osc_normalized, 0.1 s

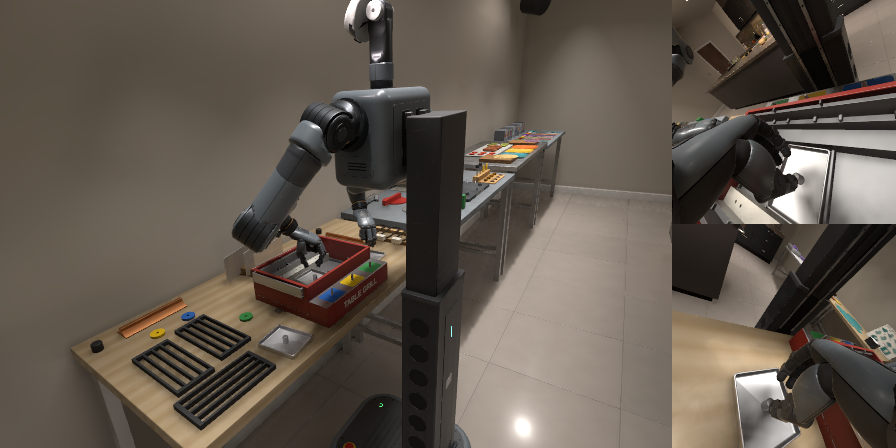R 268 -264 71, 0 1 -100, -76 65 1, 27, tips 17 25 124, 25 68 124, 6 68 125, -13 40 67. L 308 51 102, -2 -2 -100, 72 69 -3, 24, tips 16 -27 124, 26 -69 124, 6 -67 124, -13 -41 59. Base. Camera -473 939 656, 57 -75 -33, -81 -58 -6

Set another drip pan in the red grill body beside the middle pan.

[0.000, 0.000, 0.000, 0.000, 0.000, 0.000, 0.44, 0.000, 0.000, 0.000, 0.000, 0.000, 0.000, 0.000, 0.000, 0.000, 0.000, 0.000, 0.000, -0.043, 0.101, 0.070, 0.006, -0.007, 0.014, 0.44, 0.000, 0.000, 0.000, 0.000, 0.000, 0.000, 0.000, 0.000, 0.000, 0.001, 0.003, 0.012, 0.000, 0.000, 0.000]
